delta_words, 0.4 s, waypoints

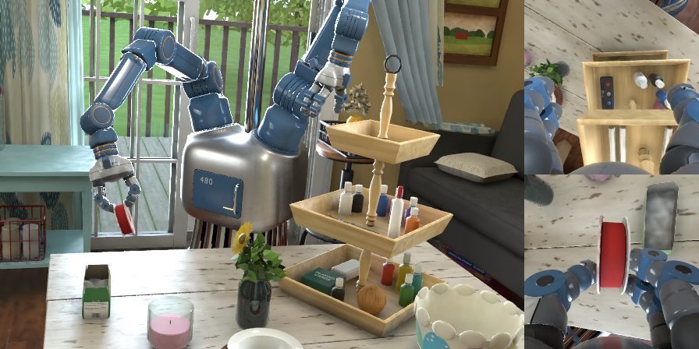R -313 506 1448, 36 86 -36, -93 31 -19, 22, tips 0 -22 116, 15 22 118, -15 22 118. L 185 245 1572, -18 98 9, 65 5 76, 104, tips 0 64 116, 15 -62 118, -15 -63 117. Camera 743, 2 27 96, 100 -8 0

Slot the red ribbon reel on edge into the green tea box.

R left 31 down 24 near 67 tipnear 4 ccw 1 tipleft 17 close 15t500510495i500490496m500491496 L right 93 up 26 near 29 tipnear 3 cw 1 tipright 18 open 1t500500500i500500500m500500500
